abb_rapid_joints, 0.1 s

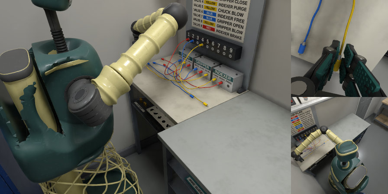R joints 115 -10 72 89 -64 -69 -9, 561 363 947, 1 1 -100, -99 -17 -1, 12. Torso joints 578. Base. Camera -24 -911 1585, 35 75 -56, 88 -47 -9
MoveAbsJ [115.2,-10.3,71.8,89.5,-63.6,-69.2,-8.8], vmax, fine, tool0;
g_MoveTo 11.9;
Set_torso [578.2];
Set_base [0.0,0.0,0.0];

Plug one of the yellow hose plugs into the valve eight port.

MoveAbsJ [117.8,-5.4,73.3,95.3,-62.4,-70.2,-8.1], vmax, fine, tool0;
g_MoveTo 0.3;
